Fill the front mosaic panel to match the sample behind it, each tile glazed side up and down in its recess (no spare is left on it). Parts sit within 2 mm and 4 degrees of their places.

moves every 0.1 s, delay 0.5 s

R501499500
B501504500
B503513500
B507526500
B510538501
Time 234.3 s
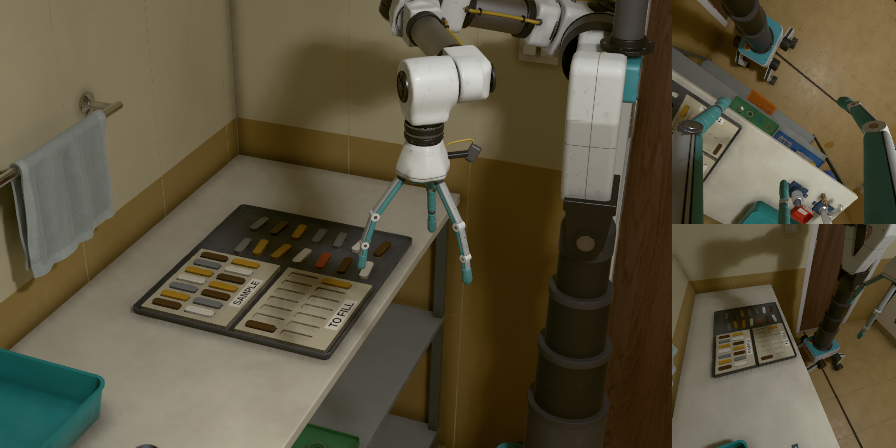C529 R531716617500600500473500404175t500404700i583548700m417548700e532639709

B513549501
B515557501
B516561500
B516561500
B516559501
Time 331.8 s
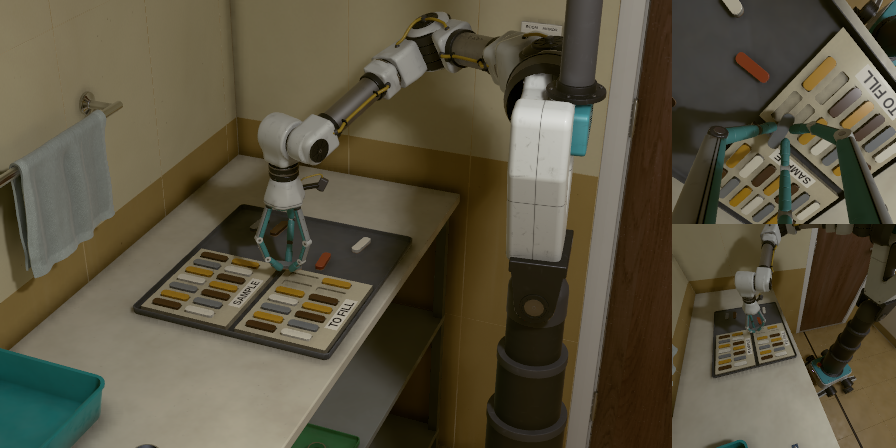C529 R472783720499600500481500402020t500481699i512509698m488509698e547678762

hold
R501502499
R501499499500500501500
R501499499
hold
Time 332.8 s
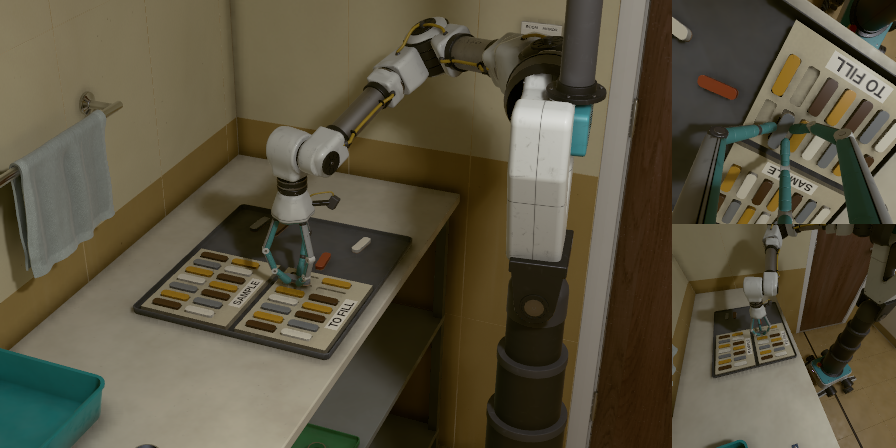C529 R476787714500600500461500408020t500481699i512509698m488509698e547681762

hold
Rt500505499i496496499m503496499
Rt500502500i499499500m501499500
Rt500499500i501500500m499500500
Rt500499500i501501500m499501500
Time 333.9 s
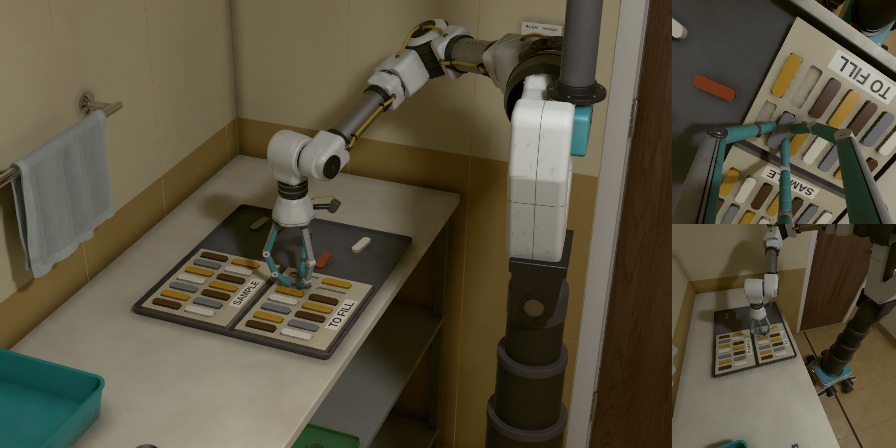C529 R476789714500600500461500408022t500479700i512510699m487510699e547682761

hold
Rm499500500
Ri501500500
hold
hold
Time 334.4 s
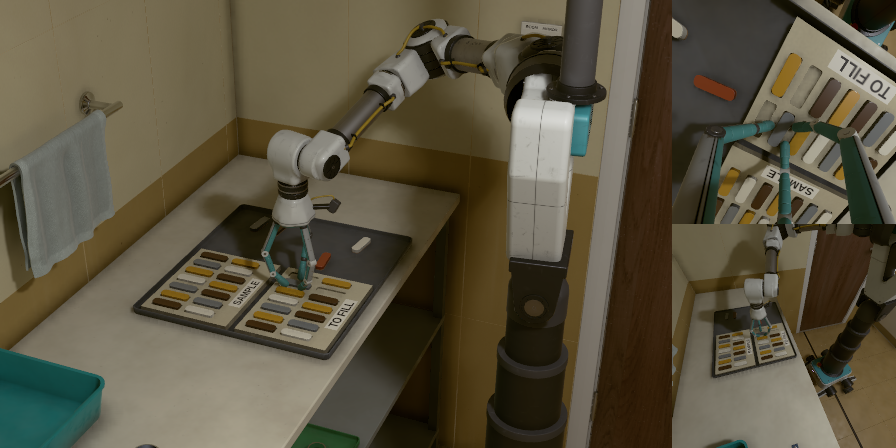C529 R476789714500600500461500408030t500477700i517512699m483511699e547682761

R501494499
R502489500500499500500t500498500i502501500m497501500
R504485504500495500500t500497500
R509485510500490500500i502501500m498501500
R517488519500482500500
R524491527500474500500
R531494536500465500500
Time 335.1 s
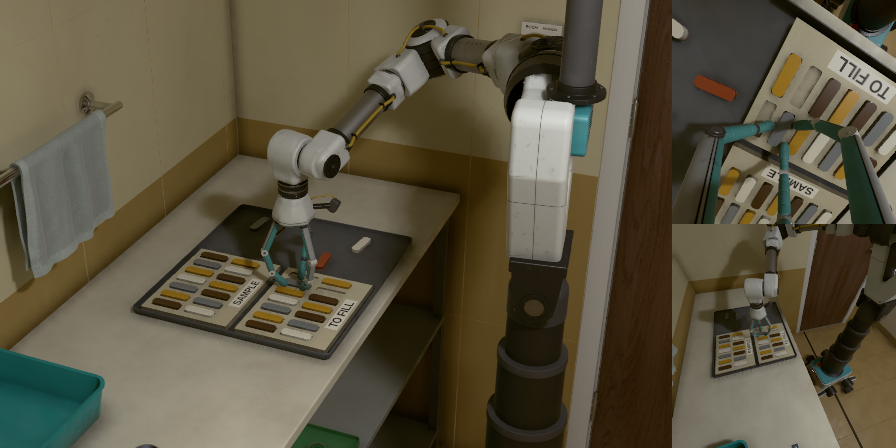C529 R476789714500600500461500408033t500477700i520512700m481511699e547682762

R536496542500460500500e545487517
R539497545500456500500e549486516
R540498546501455500500e549488513
R539499545501455500500
R537499544501457499500
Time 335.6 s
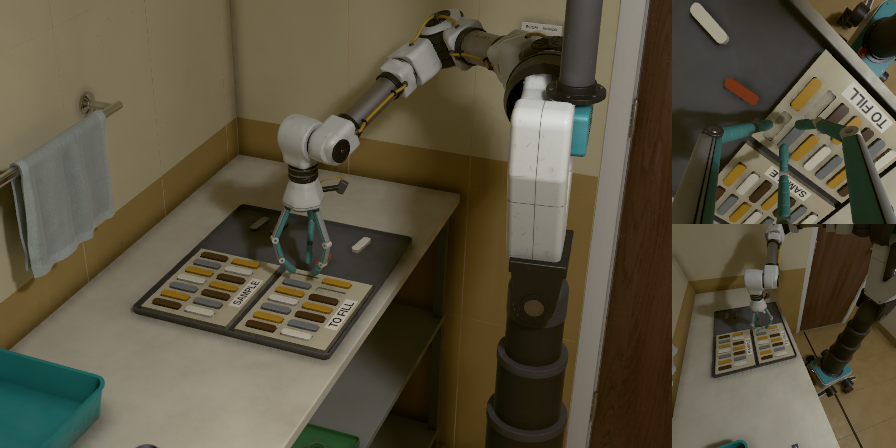C529 R481784720500600500479500402039t500474700i522513700m478512699e554678766

R534498540500460499500
R531499535500465499500
R525501528500471500500
R520503522501477500500
R513505515501485500500
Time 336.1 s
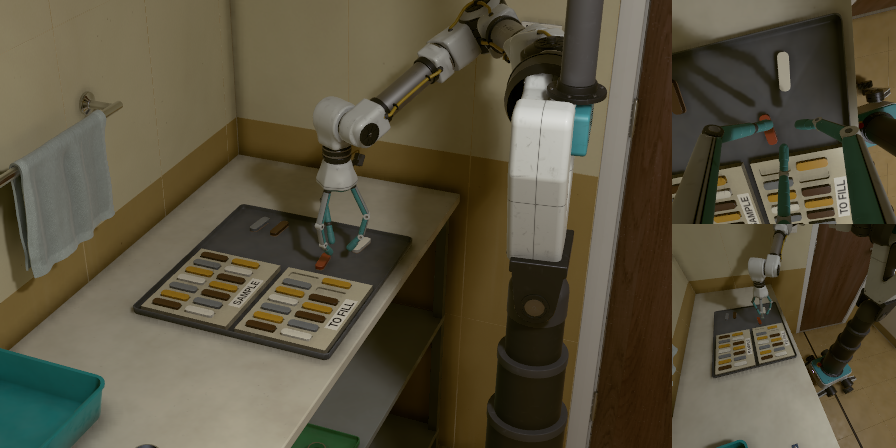C529 R499783742499600500549500413039t500474700i522513700m478512699e575673772

R508506509501491500500
R504507504500495500500
R502507500500498500500
hold
R500502498
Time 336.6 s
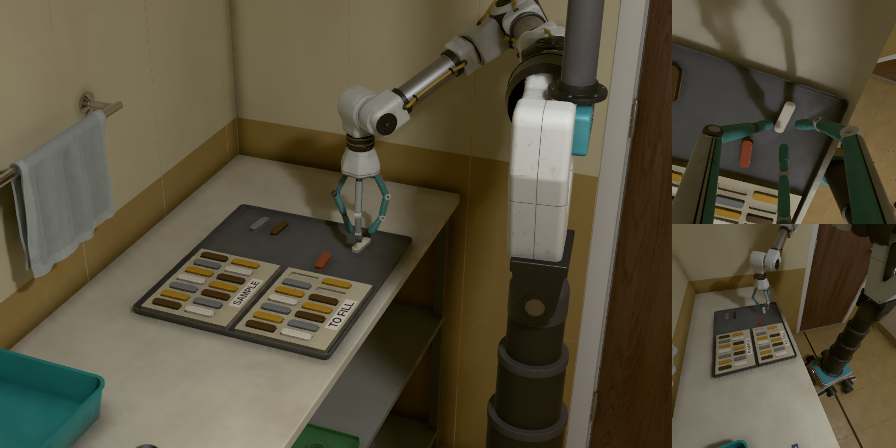C529 R509784756500600500581500442039t500474700i522513700m478512699e590671774

hold
hold
hold
R501505499
R501510499t500503500i497498500m502499500
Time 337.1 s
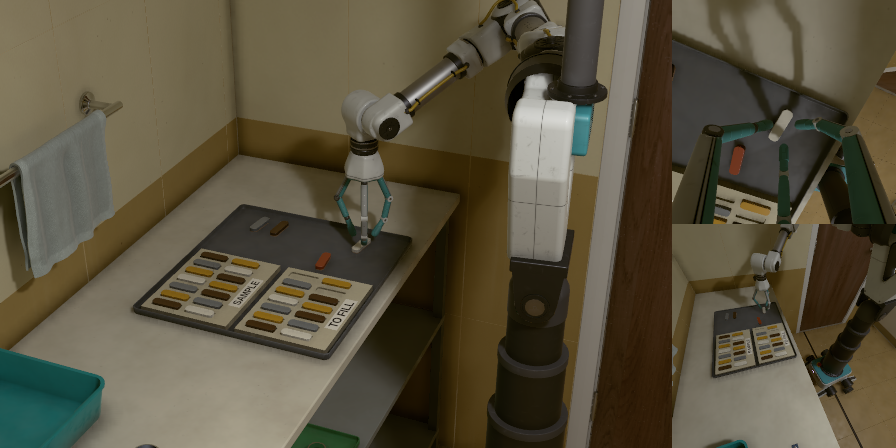C529 R512787759500600500586500449039t500474700i522513700m478512699e592671774

R501514499t500504499i495497499m504498499
R501512499t500508498i491494497m509495497
R501508499t500501500i498499500m501499500
Rt500504499i495497499m504498499
Rt500498501i504502502m496502502
Ri500499501m500500501
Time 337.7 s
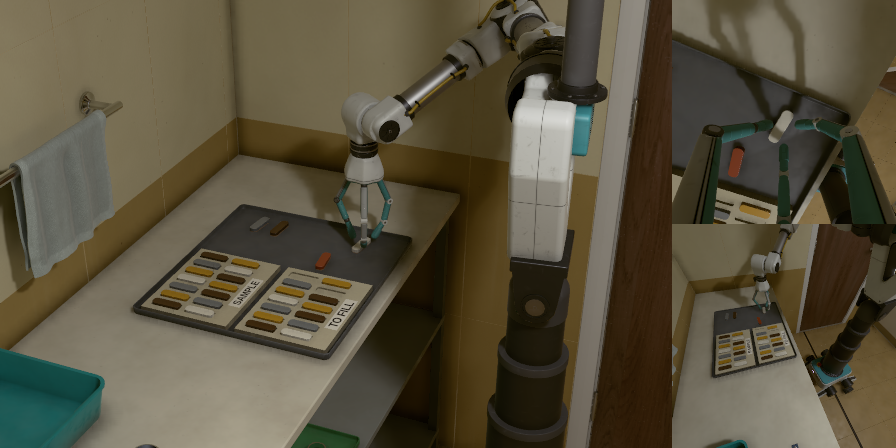C529 R511789758500600500586500449038t500475700i522513700m478512699e591672774

Ri502501501m502499501
Rt500502499i497498499m503498499
Rt500507498i492495497m508495497
hold
Rt500506499m505496499
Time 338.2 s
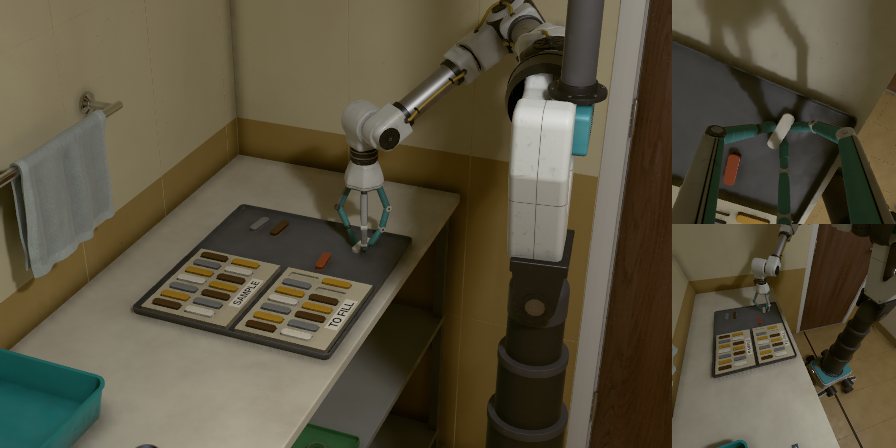C529 R511793759500600500586500449026t500479699i515509699m483510698e589673774

R501499498i497496499m502497500
hold
Ri498495499
hold
R501498498
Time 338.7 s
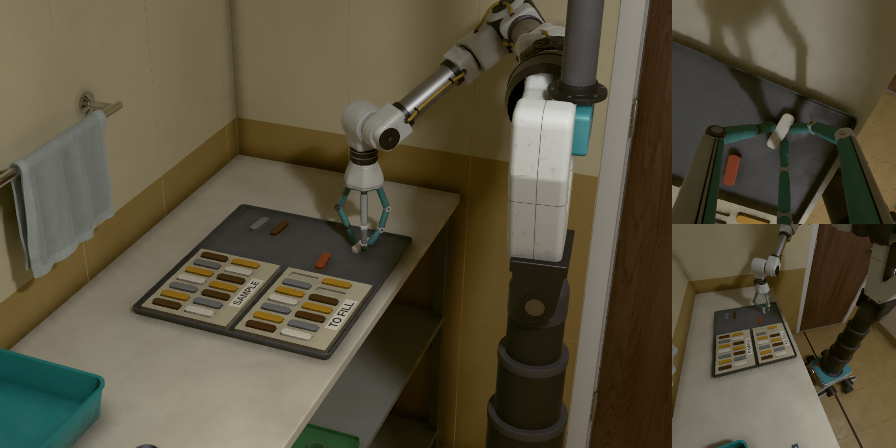C529 R511793759500600500586500449021t500480698i512508698m487508698e589673774

R501492499
R500485498500501500500t500507498m501496499
R498479494500505500500
R496477486500510500500
R492481476500518500500e493496500
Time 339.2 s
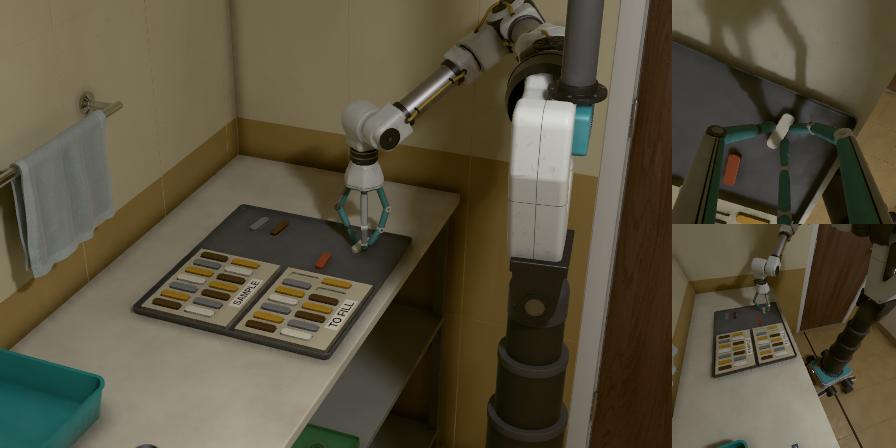C529 R511793759500600500586500449020t500480699i512508698m488508698e589673774

R488485465500526500500e485498500
R484490455500535500500i498495499e475501499
R482494448500540500500
R481496444500544500500
R481498443500545500500
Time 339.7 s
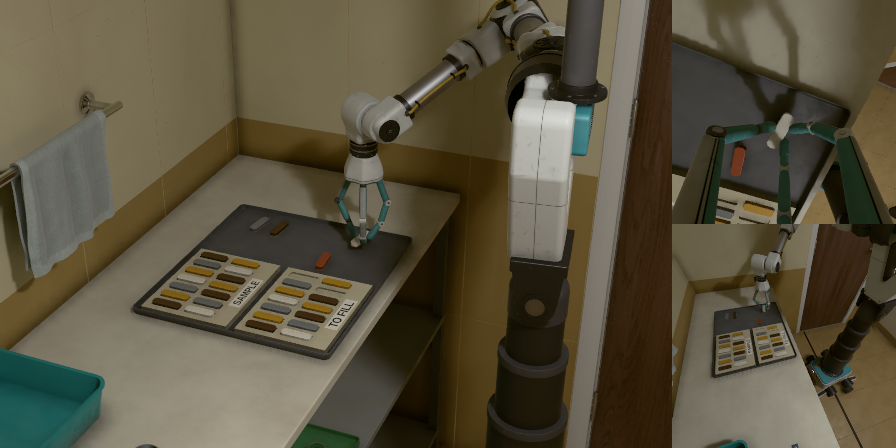C529 R511787757500600500583500444020t500480699i512508698m487508698e591672774

R481499443500545500500
R481499446500543500500i499494499m500495499
R483499450499540500500e464510490
R485499456499535500500e468508490
R488501464500529500500
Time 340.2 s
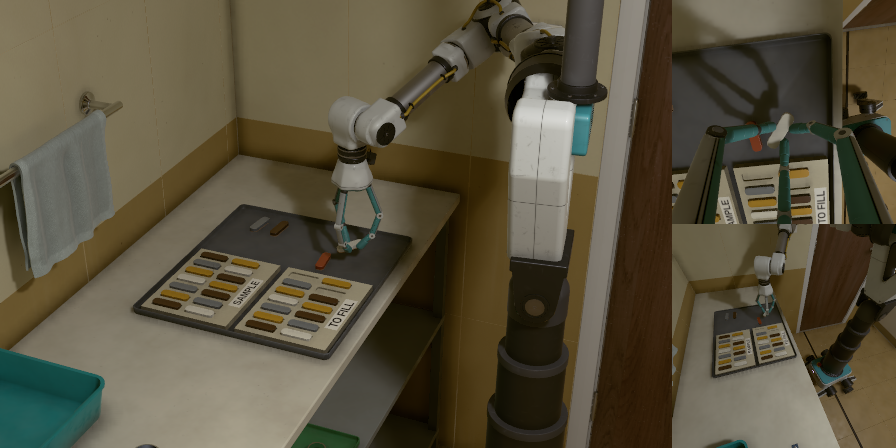C529 R504783738500600500545500411020t500480699i512508698m487508698e580673773

R491503472500523500500
R494505481500516501500
R497507488500509501500
R499507493500504501500
R500508497
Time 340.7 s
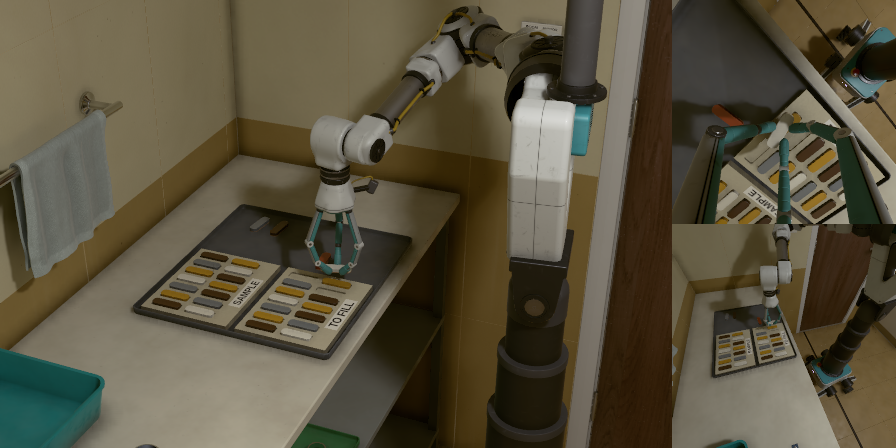C529 R496783715500600500484500401021t500480699i512507698m487508698e562678769

hold
R501502499500500500500
hold
hold
R501501499
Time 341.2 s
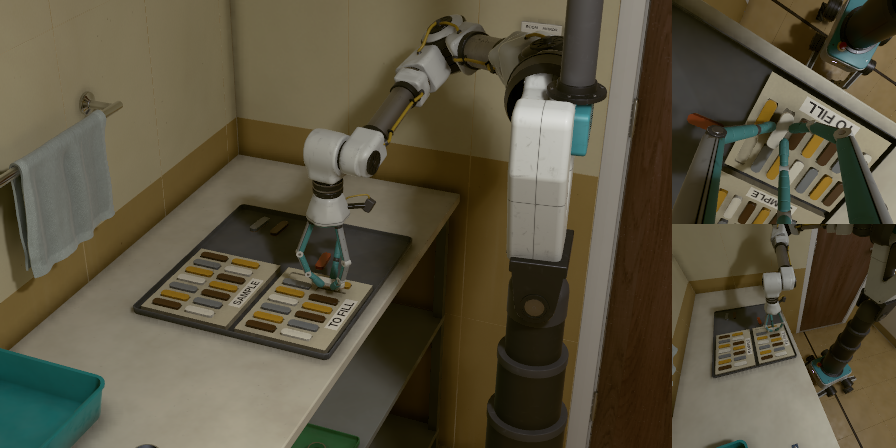C529 R493786707500600500461500408021t500480699i512507698m487507698e556681766

R501503499
R501504499
R501504498
hold
Rt500505499i499496500m500497500
Rt500502500i500499500m500499500
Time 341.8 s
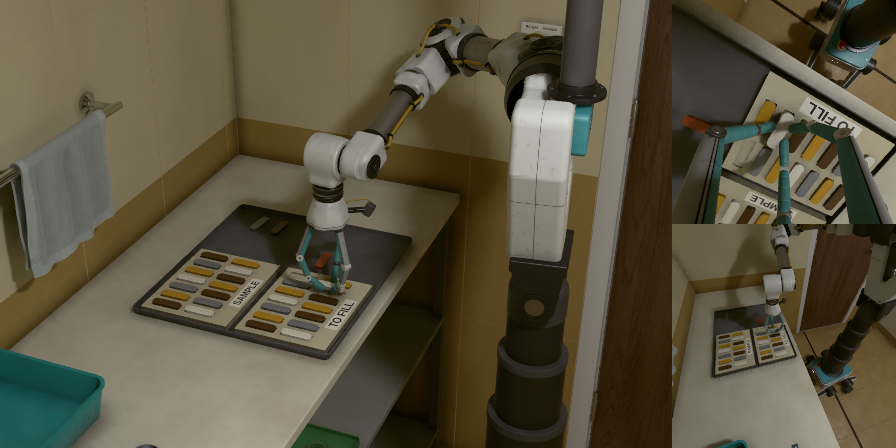C529 R493788707500600500461500408021t500480699i512507698m487507698e556682765

R500499499t500499500i501500500m499500500
Rt500499500i501501500m499501500
Rt500498500i502501500m498501500
Rm498501500
hold
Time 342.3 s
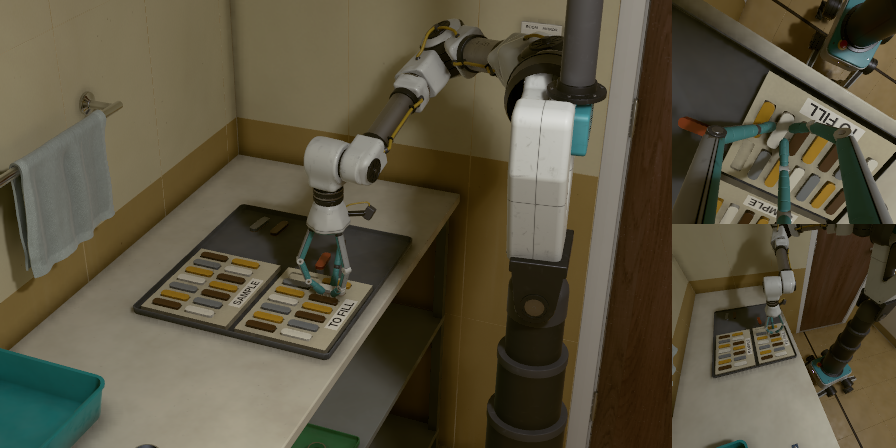C529 R493789707500600500461500408021t500480699i512507698m487508698e555683765

Ri504502500m497502500
Rt500501500i505502501m496502501
R501499499m496502501
Ri503501501
Rt500499500
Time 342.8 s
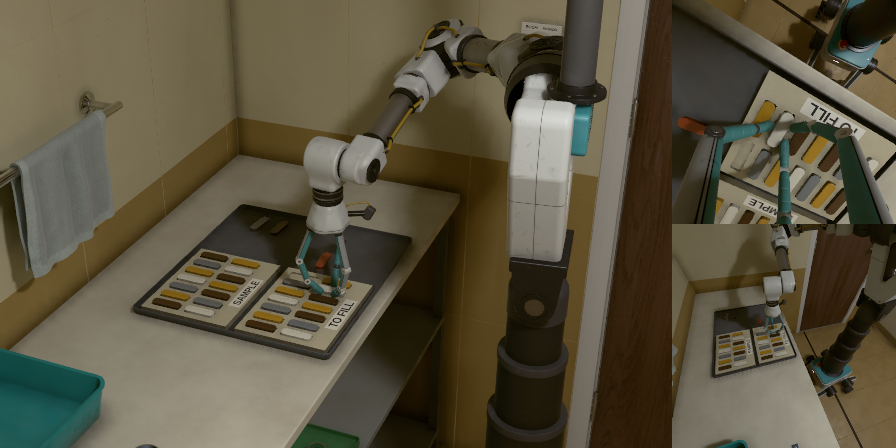C529 R493789707500600500461500408025t500477699i514509699m485509698e555683765

hold
Rm499500500
R501498499
R501493499
R500488500t500498500i503502500m498502500
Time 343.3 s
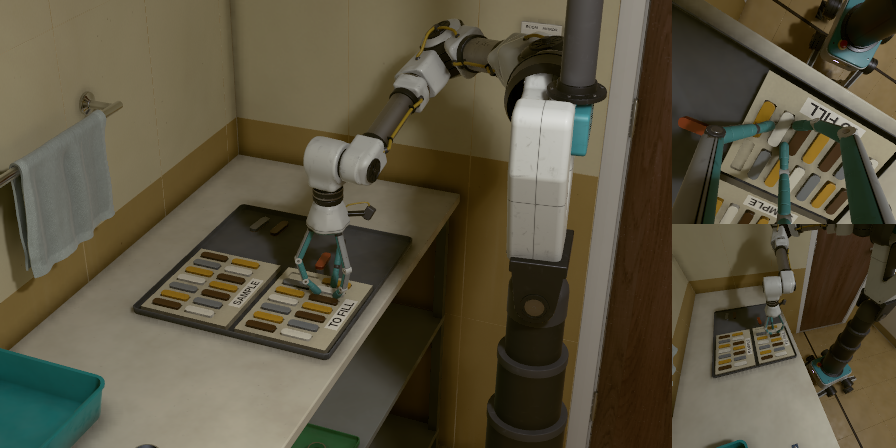C529 R493789707500600500461500408032t500478699i519511700m481511699e555683765

R498485505500496500500
R495486513500492500500m498501500
R490488525500484500500
R486491537500477500500
R481494549501470500500e510486506
R478496557501465500500e508486505
R476497563501461500500e504488503
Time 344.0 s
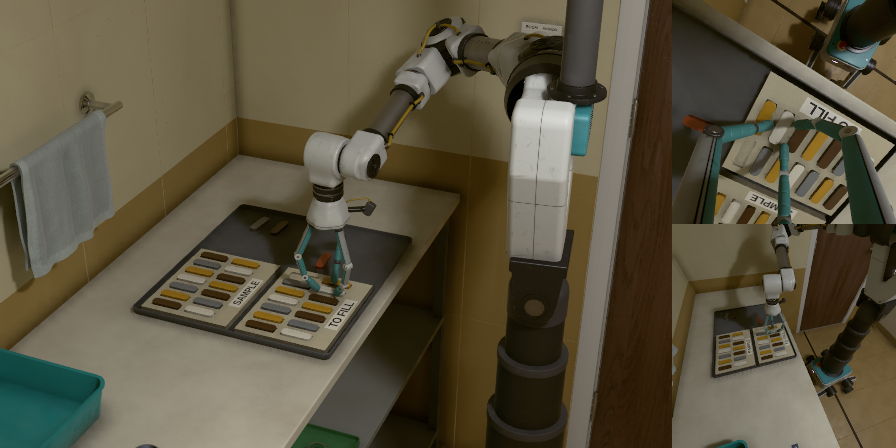C529 R493787707500600500462500408037t500475699i522512700m479513699e556682766

R475498567500459500500e502490502
R474498568500458500500
R474498568501458500500
R475498564501460501500
R477498559501462501500
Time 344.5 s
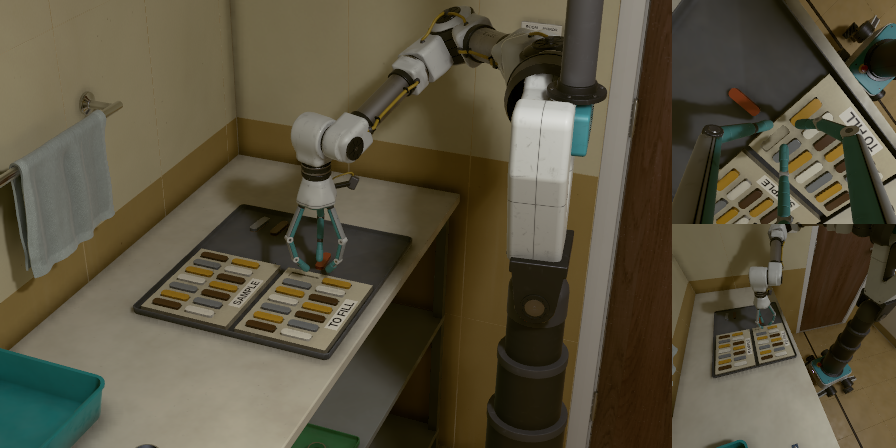C529 R486783725500600500497500400039t500475699i523513700m478513699e560676768

R481498553501466501500
R483498546501470500500
R486500536501476500500e482502492
R489502528501482500500
R493505518501488501500
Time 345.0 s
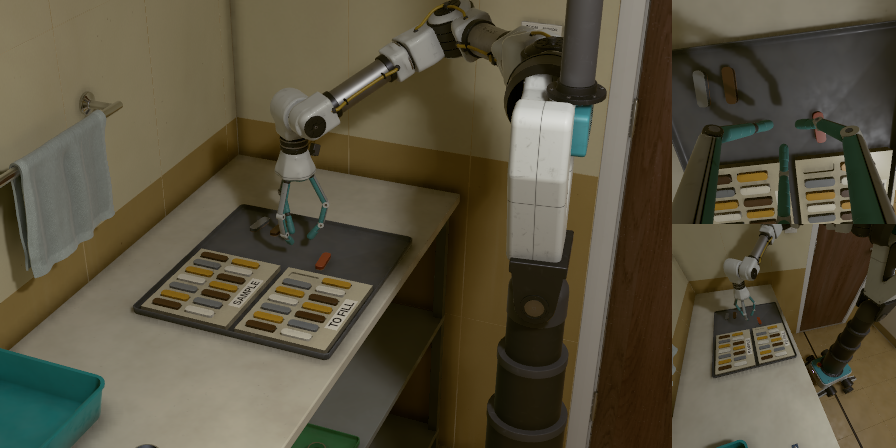C529 R474783755500600500556499417039t500475699i523513700m478513699e558674768

R497506511501492501500
R499507504
R500506501
R500504499
hold
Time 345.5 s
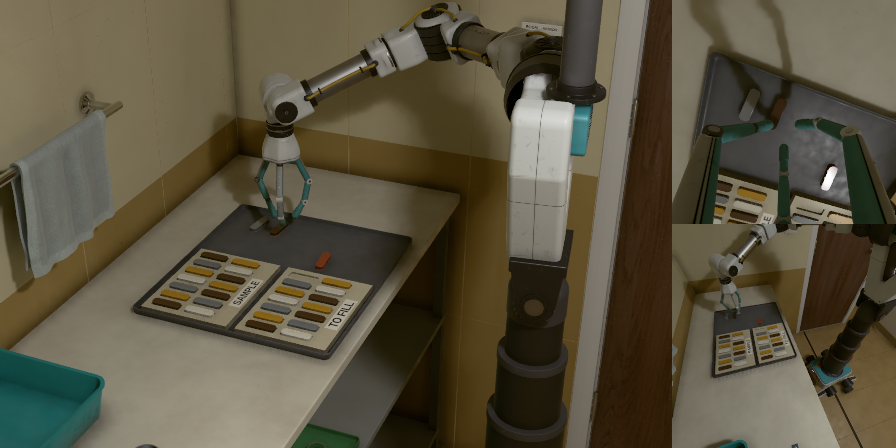C529 R467784773501600499584499446039t500475699i523513700m478513699e551674765

hold
hold
hold
hold
R502504499
